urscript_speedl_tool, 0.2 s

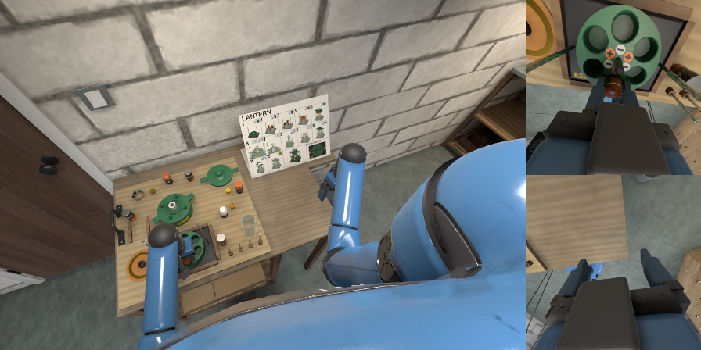R 267 763 434, 0 100 0, 93 0 36, 94. L -270 841 213, 0 100 0, 94 0 35, 32. Base. Camera 925, 0 83 56, 100 0 0

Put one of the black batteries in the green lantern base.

speedl(in_tool([0.000, 0.000, 0.000, 0.00, 0.00, 0.00]), a=5) # right
rq_move(0) # right
speedl(in_tool([0.001, 0.000, 0.004, 0.00, 0.00, 0.00]), a=5) # left
rq_move(111) # left
set_base([0.000, 0.000, 0.00])
